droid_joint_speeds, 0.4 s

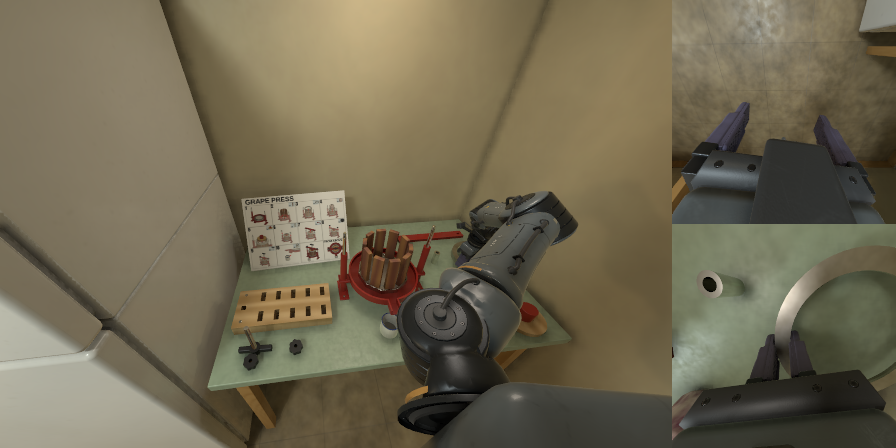R joints 75 140 -134 59 -38 36 -100, -294 -761 785, 6 -9 -99, -84 -55 0, 19. L joints -11 -3 -8 118 -16 -108 23, 350 160 691, 0 0 -100, 0 -100 0, 94. Torso joints 397. Base. Head -85 37. Camera 167 -86 1465, 6 -80 -60, -100 -8 0

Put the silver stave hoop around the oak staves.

[-0.09, 0.07, 0.08, 0.26, 0.04, -0.12, -0.04, 0.84, 0.00, 0.00, 0.00, 0.00, 0.00, 0.00, 0.00, 0.00, 0.000, 0.000, 0.000, 0.000, 0.00, 0.00]
